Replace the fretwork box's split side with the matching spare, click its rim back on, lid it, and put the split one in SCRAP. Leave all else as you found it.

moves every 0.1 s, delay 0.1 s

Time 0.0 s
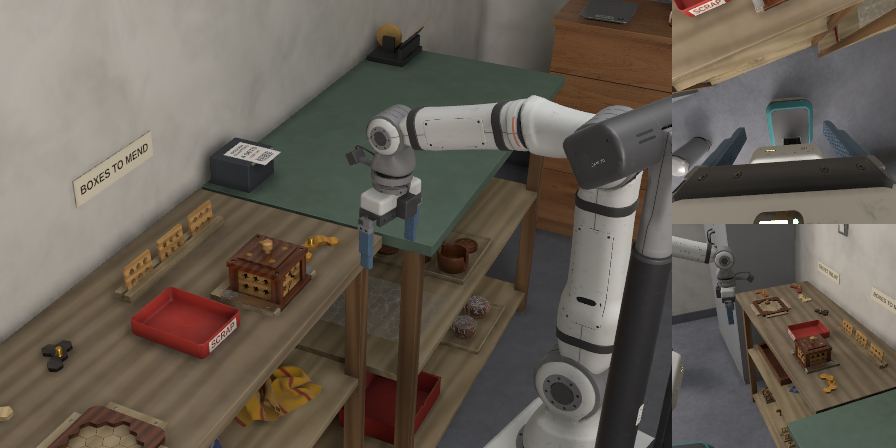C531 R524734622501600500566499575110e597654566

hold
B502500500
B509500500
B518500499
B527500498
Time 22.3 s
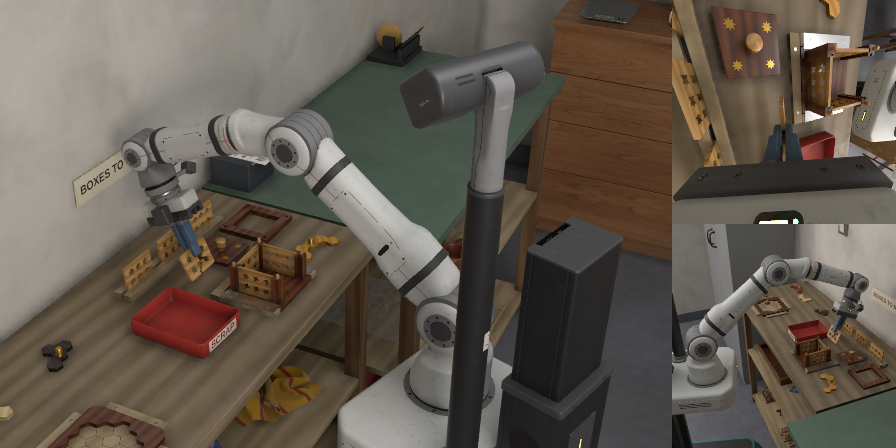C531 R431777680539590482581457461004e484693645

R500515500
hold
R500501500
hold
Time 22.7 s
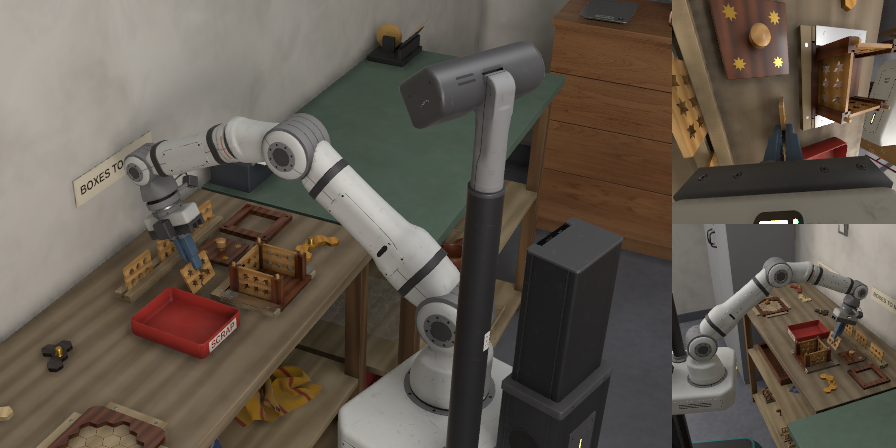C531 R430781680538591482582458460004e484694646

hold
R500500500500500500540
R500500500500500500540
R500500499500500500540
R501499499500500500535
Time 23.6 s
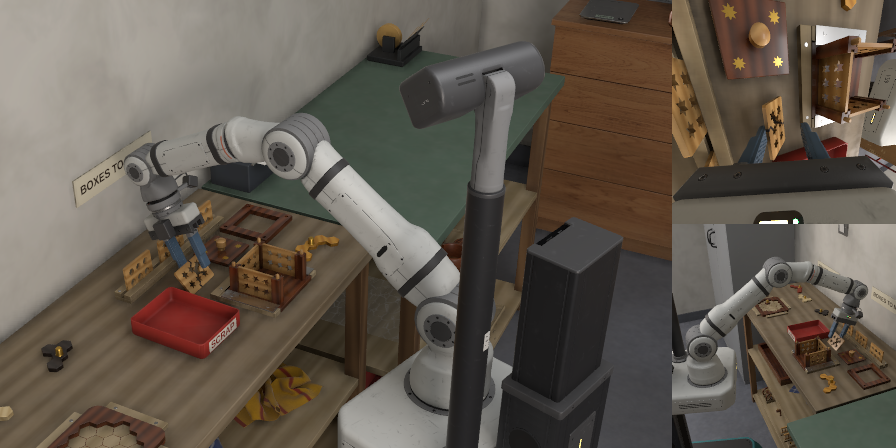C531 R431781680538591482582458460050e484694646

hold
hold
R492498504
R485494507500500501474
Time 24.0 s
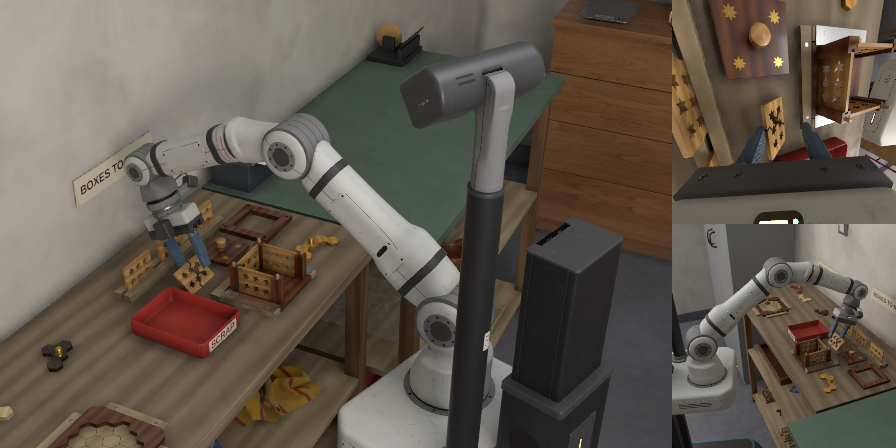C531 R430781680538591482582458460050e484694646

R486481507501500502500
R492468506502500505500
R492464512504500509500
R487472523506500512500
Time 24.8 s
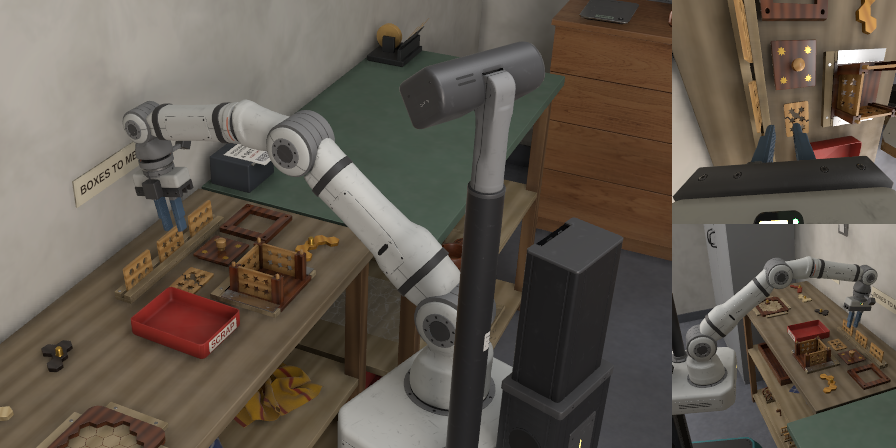C531 R417767698514599493589484457024e486695651

R492510513503499506500
hold
hold
hold
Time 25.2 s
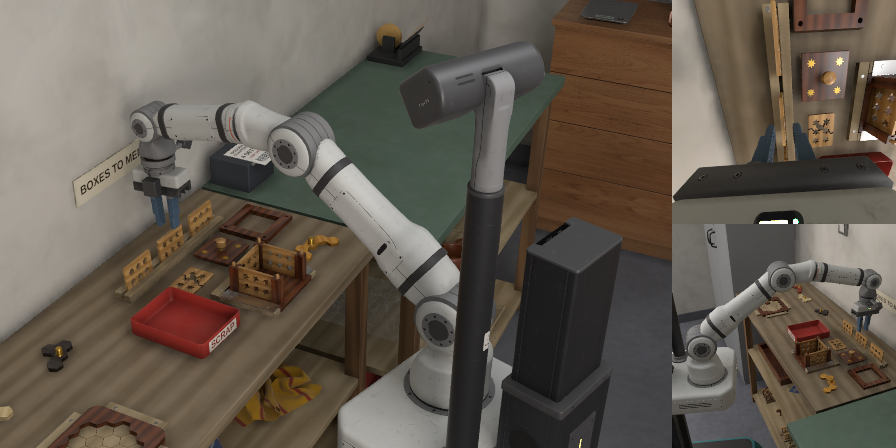C531 R414771703507600496590492457024e486696652

hold
hold
R501513501500502500500
R501524501
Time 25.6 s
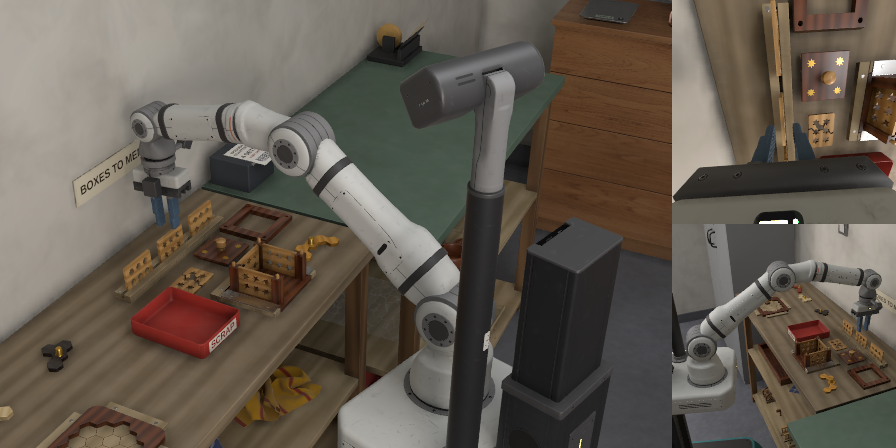C531 R414772703506600497590493457024e486696652

R501526501
R501516500500501500500
R501507500
hold
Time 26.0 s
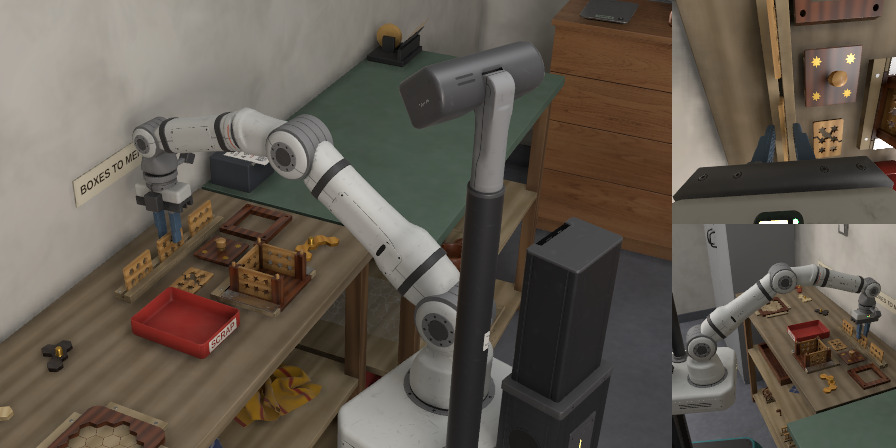C531 R415780703507600496589492455024e485698653

R500500500
R500500500500500500476
hold
hold
hold
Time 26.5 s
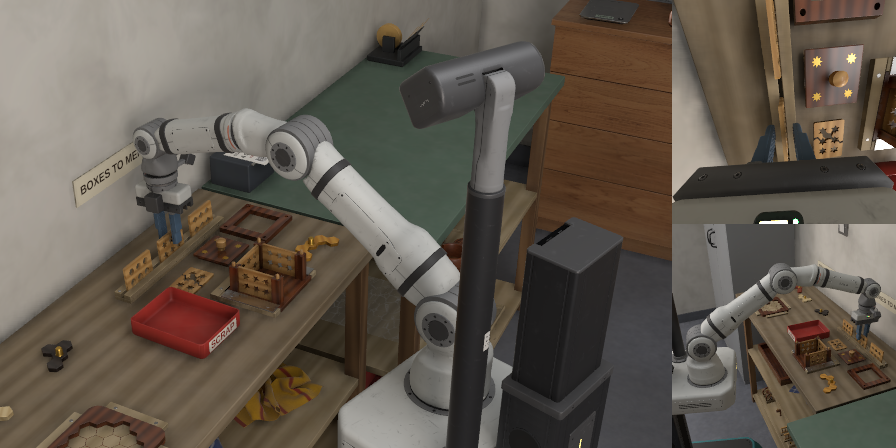C531 R414780704507600496589492455019e485698653

hold
hold
hold
hold
R499484500
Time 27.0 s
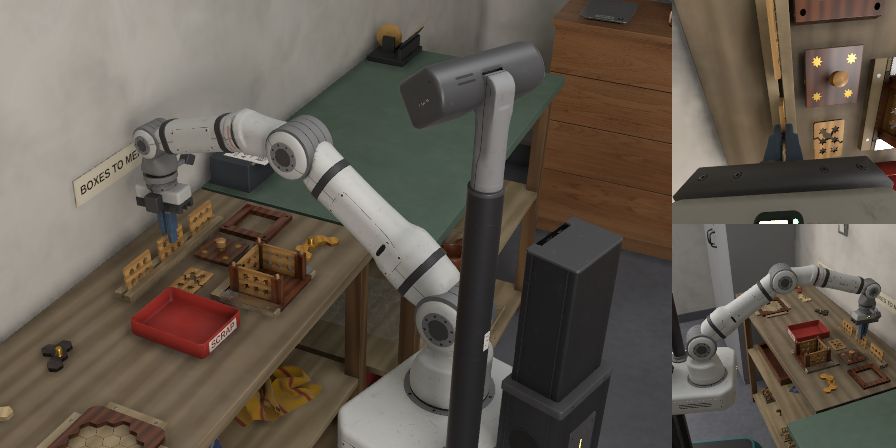C531 R414780703507600496589492455004e485698653

R499469500
R504460498
R512463494501500501500
R525470487
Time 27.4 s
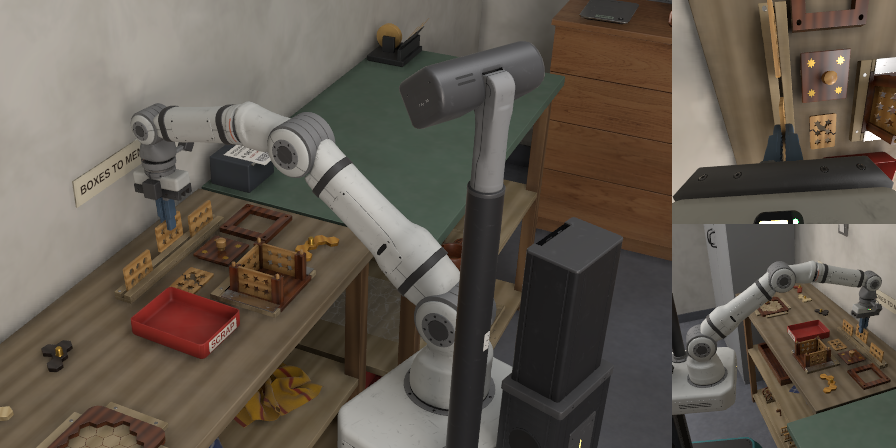C531 R415770703507600496589493455004e486696652

R537477481501499501500
R547485477
R551491475500500501500
R553495473500500501500
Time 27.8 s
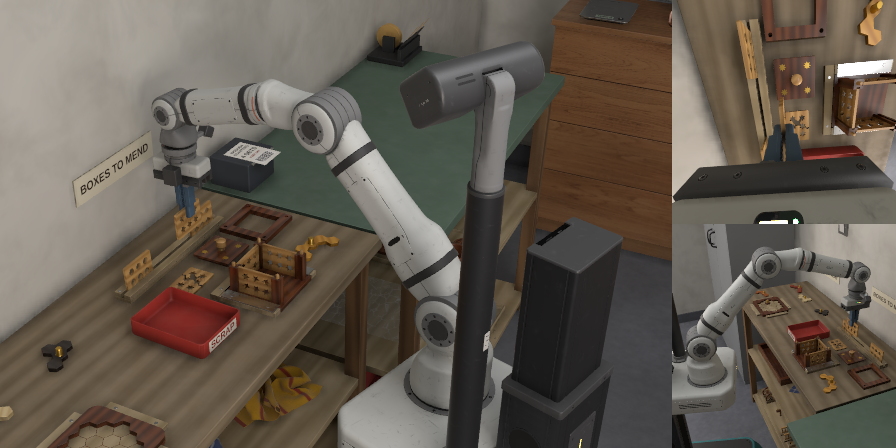C531 R431760695505600498590495456004e504675642

R554495473500500501500
R554495473501500501500
R553495474501500501500
R553496473500500501500
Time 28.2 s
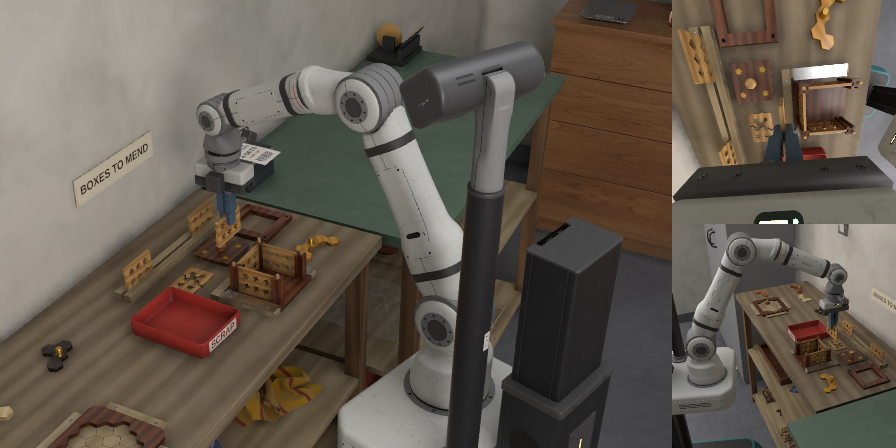C531 R450758686502600499590497456004e518665633

R552498474500500501500
R548504476
R541510479500500500500
R526514487500500500500
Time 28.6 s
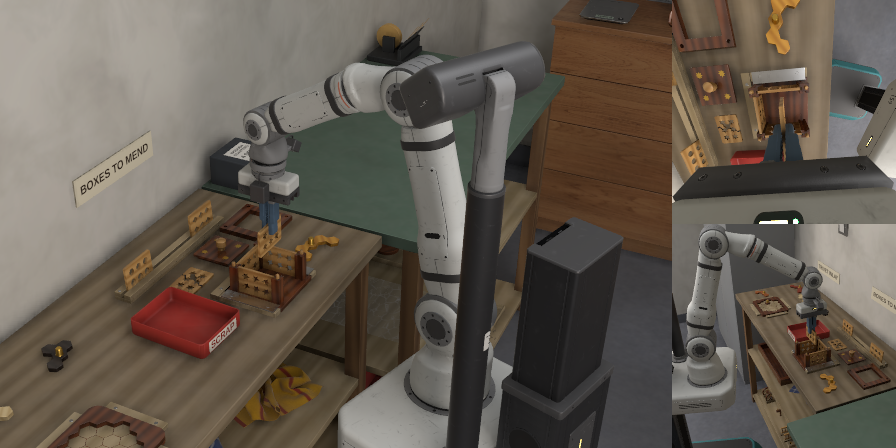C531 R471758675500600500590500456004e535657621

R513514494
R504510499500500500500
hold
R500500500
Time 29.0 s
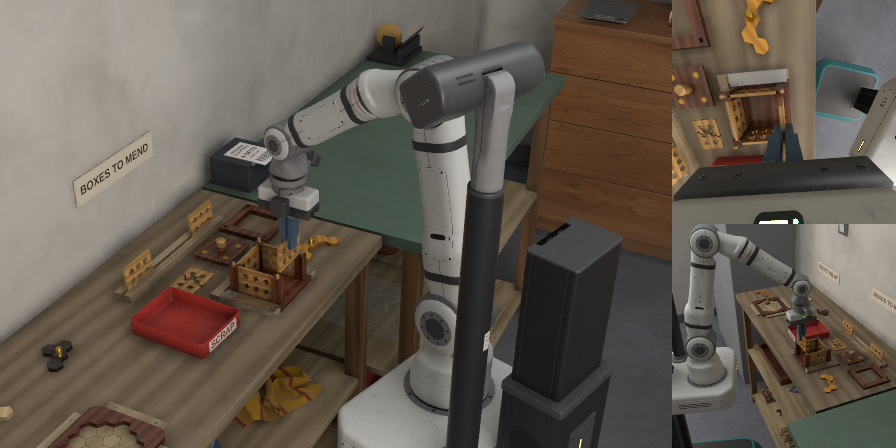C531 R478763671500600500590500456004e539656618

hold
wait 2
R500500500
R500502500
R500505500
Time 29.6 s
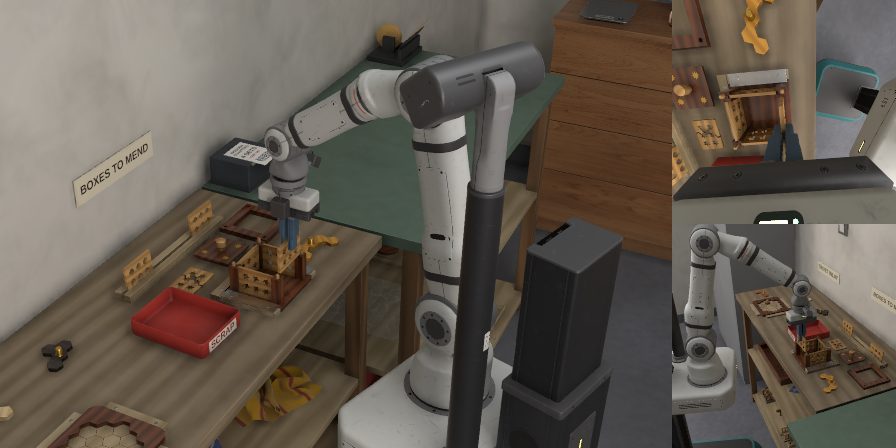C531 R478763671500600500590500456004e539656618

R500507500
R500507500
R500507500
hold
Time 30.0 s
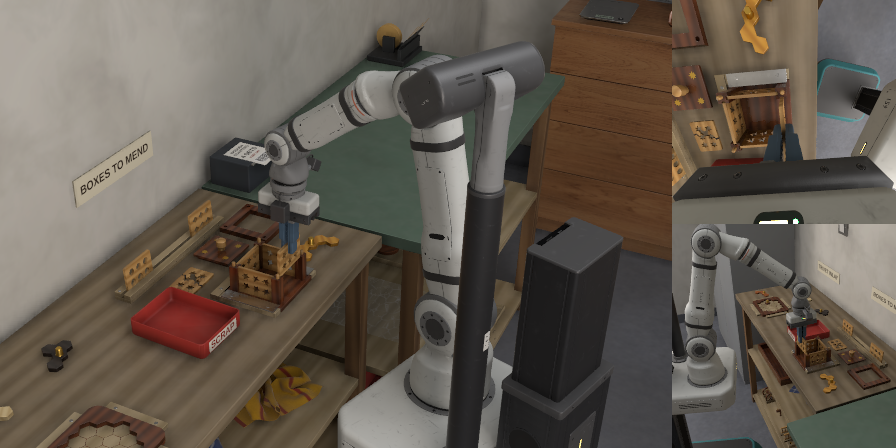C531 R478765671500600500590500456004e538656619

hold
hold
R500510500
R500521500
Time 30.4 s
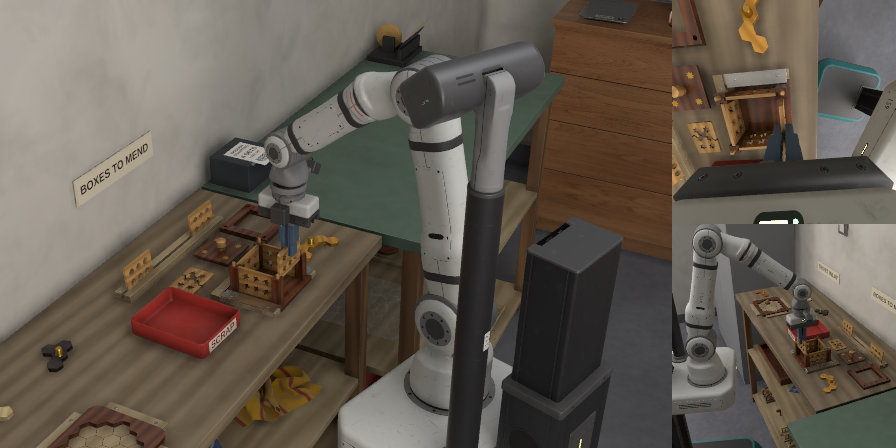C531 R478766671500600500590500456004e537656619

R500528500
R500526500
R500520500
R500513500
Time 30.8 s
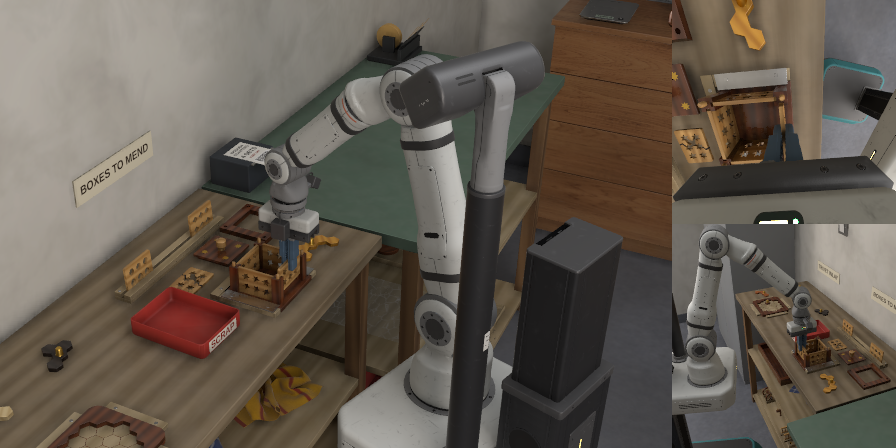C531 R478776671500600500590500456004e533658623

R500506500
hold
hold
R500500500
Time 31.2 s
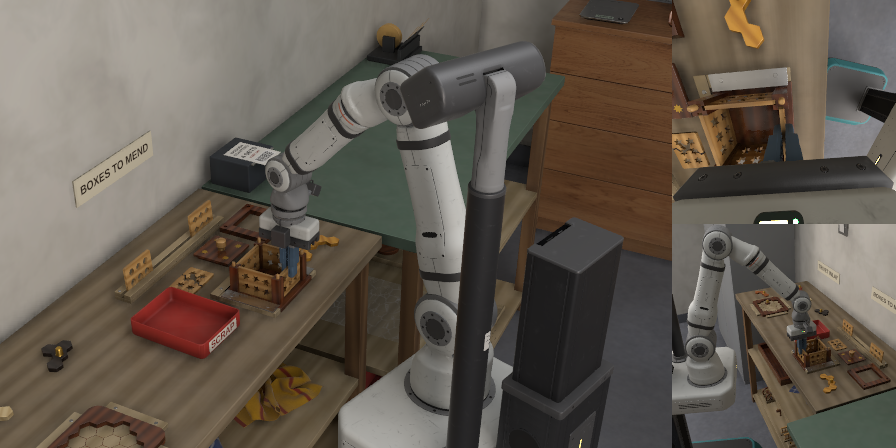C531 R478779671500600500590500456004e531658625

hold
hold
hold
R500500500500500500516
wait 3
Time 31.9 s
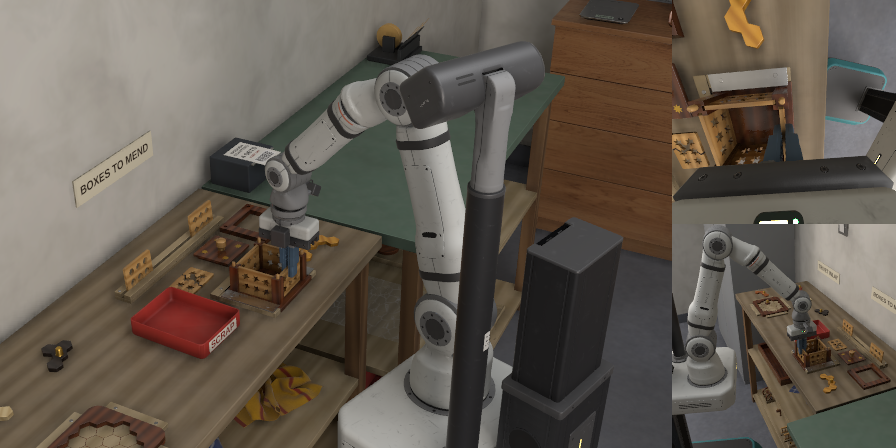C531 R478779671500600500590500456008e531658625

hold
hold
hold
hold
R500487500500500500516
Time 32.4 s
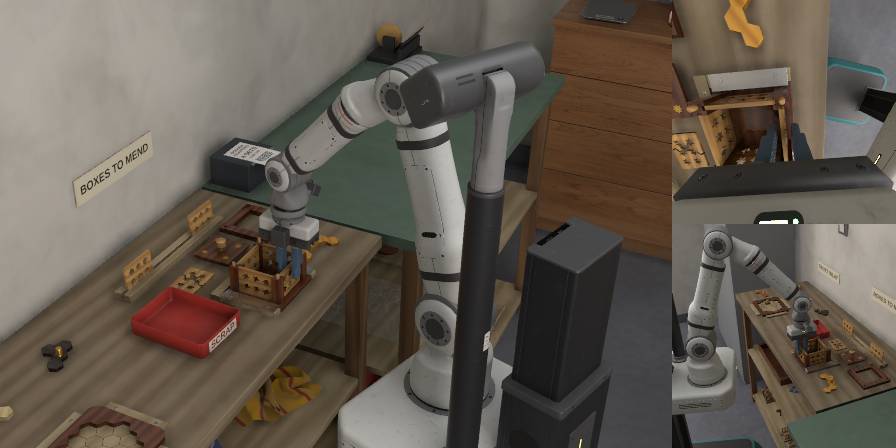C531 R478779671500600500590500456020e531658625

R500474502
R499466508
R498468516
R495478529
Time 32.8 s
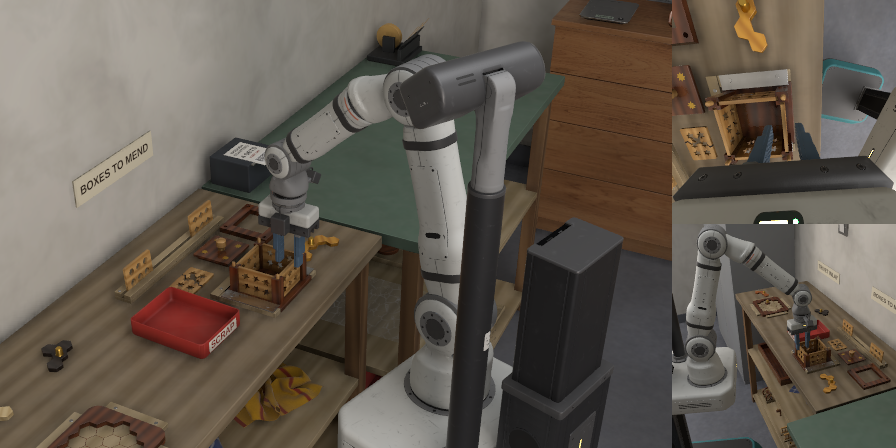C531 R478769674500600500590500456036e536657622

R493490540
R491500549
R491504554
R491505555
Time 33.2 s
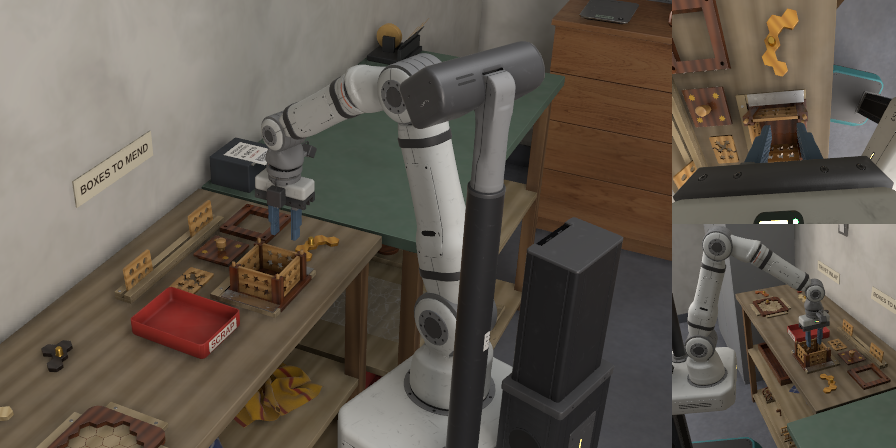C531 R475765691500600499590500456036e529661632

R491506556501500500500
R491506556
R491506555
R491508550
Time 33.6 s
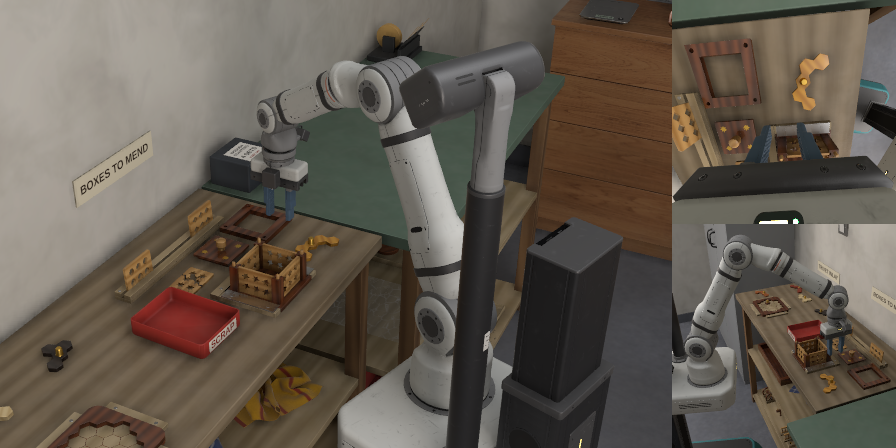C531 R472767711500600499590500456036e523667644

R492513544
R494523533
R496533523
R498535511
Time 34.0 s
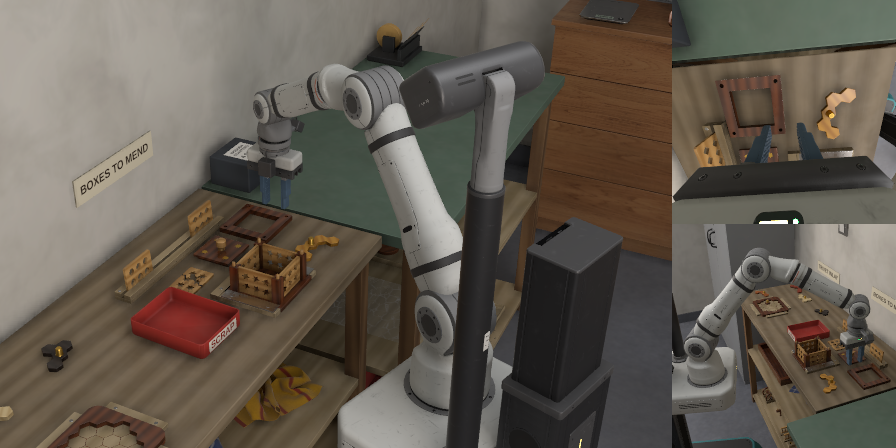C531 R469773729500600499590500456036e517677658

R499530504
R500518500
hold
hold
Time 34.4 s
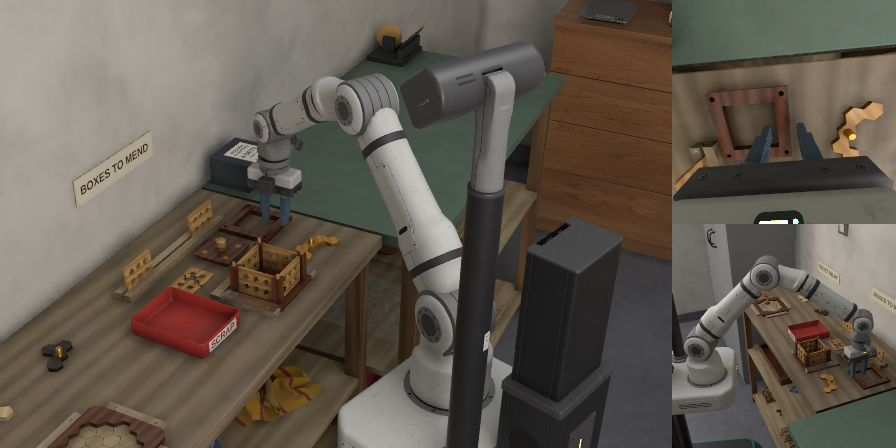C531 R468785732500600500590500456036e514682663

hold
hold
R500508500
R501514500
R501515500
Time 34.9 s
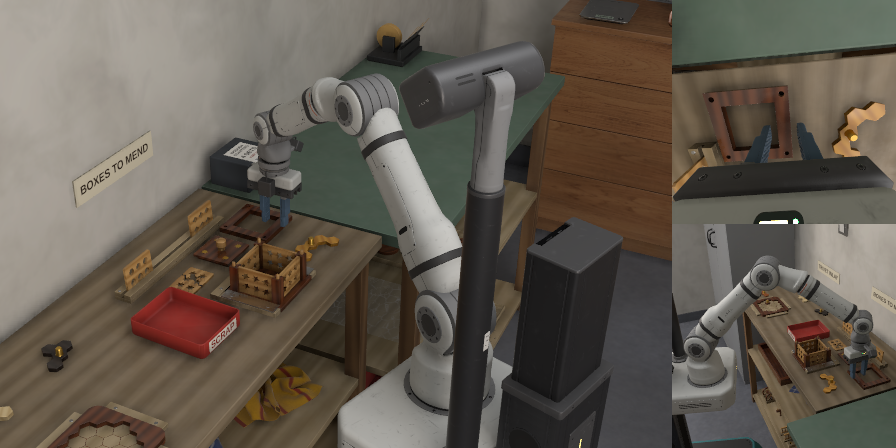C531 R468788732500600500590500456036e514683664

R500509501
hold
R500501500
R500500500500500500464
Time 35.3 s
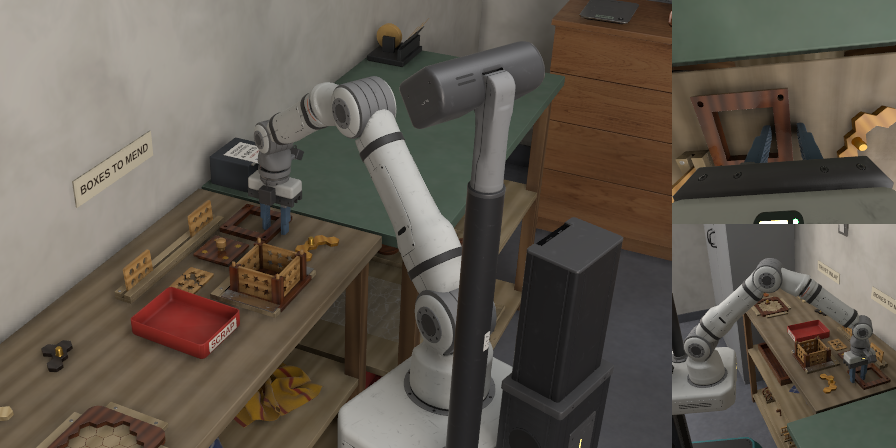C531 R468791732500600500590500456036e513684665

hold
hold
hold
hold
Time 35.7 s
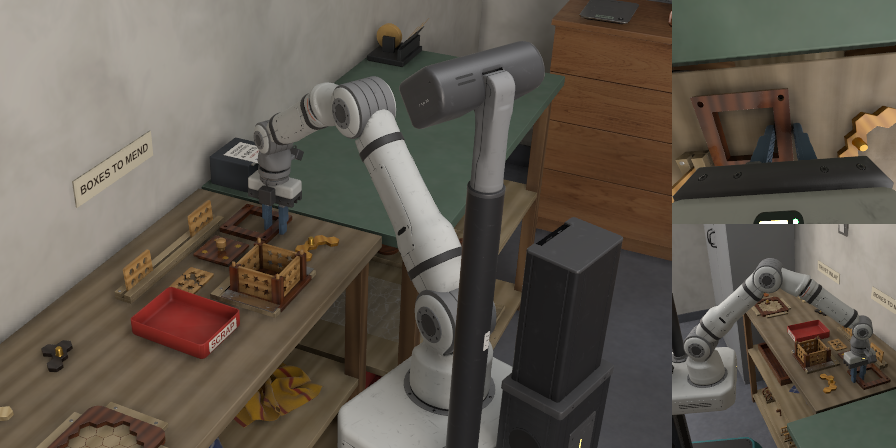C531 R468791732500600500590500456022e513684665

hold
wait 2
R500486499
R501472498
R501461494
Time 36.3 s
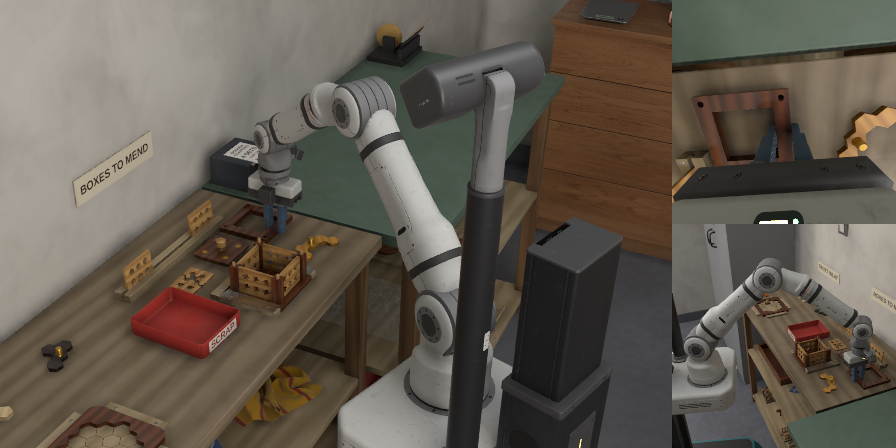C531 R468790732500600500590500456020e513684664

R502460489
R503463481
R505470473
R507478465
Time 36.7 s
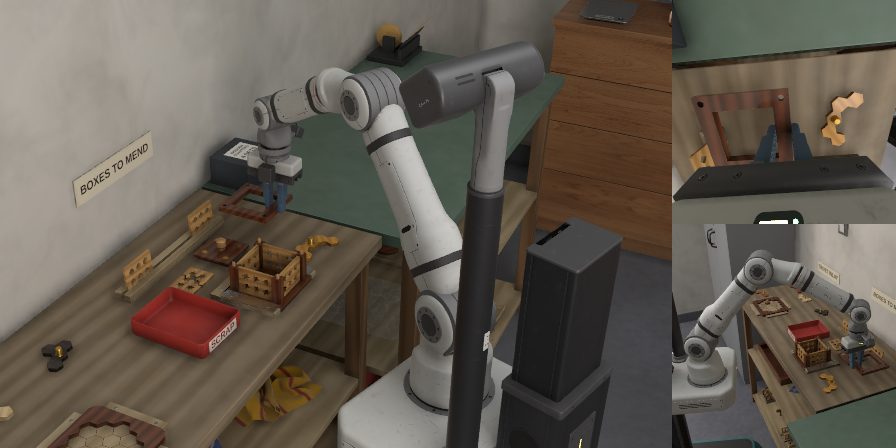C531 R469774728500600500590500456020e517676657

R507485459
R508491452
R509494448
R510494446
